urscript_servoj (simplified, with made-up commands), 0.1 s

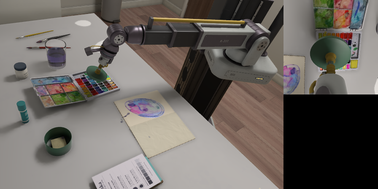R joints 72 91 102 102 1 -71 -31, 283 -713 955, 12 -32 -94, -66 -73 17, 0. Torso joints 628. Camera 1047 -648 1583, -72 14 -68, 2 98 18
servoj([1.2579, 1.5830, 0.102, 0.102, 0.0139, -1.2344, -0.5497])
rq_move(255)
set_torso([0.628])

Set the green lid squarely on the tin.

servoj([1.1941, 1.5816, 0.120, 0.119, -0.0069, -1.2307, -0.4837])
